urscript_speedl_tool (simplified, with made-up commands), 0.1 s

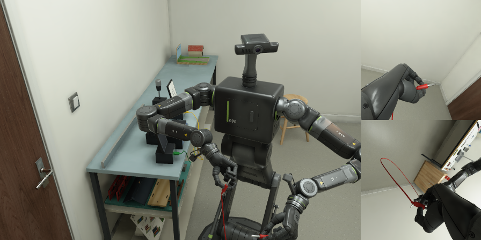R 133 773 882, -1 32 -95, 86 49 16, 1, tips 19 35 106, 19 56 108, 7 46 62, -10 44 56, -22 43 51. L 240 838 722, -84 52 -13, -10 8 99, 0, tips 13 -37 124, 16 -58 126, 7 -45 63, -10 -43 56, -22 -42 50. Base. Camera 1078, -2 47 88, 100 5 0

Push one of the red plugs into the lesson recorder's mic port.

right: speedl(in_tool([0.000, 0.000, 0.000, 0.00, 0.00, 0.00]), a=5)
right: rq_move(255)
right: set_thumb([0.000, 0.000, 0.000])
right: set_index([0.000, 0.000, 0.000])
right: set_middle([0.000, 0.000, 0.000])
right: set_ring([0.000, 0.000, 0.000])
right: set_little([0.000, 0.000, 0.000])
left: speedl(in_tool([0.000, 0.000, 0.000, 0.00, 0.00, 0.00]), a=5)
left: rq_move(255)
left: set_thumb([0.000, 0.000, 0.000])
left: set_index([0.000, 0.000, 0.000])
left: set_middle([0.000, 0.000, 0.000])
left: set_ring([0.000, 0.000, 0.000])
left: set_little([0.000, 0.000, 0.000])
set_base([0.000, 0.000, 0.00])
